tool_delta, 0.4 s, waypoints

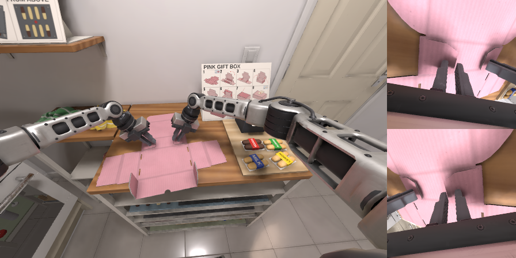R -80 437 422, -46 88 -9, 87 47 18, 14. L -193 437 397, 46 88 10, 86 -47 18, 15. Base. Head -10 42. Camera 464, 0 67 74, 100 0 0

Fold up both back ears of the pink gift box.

R499497471495499500500 L500503471505500500500 B500500500
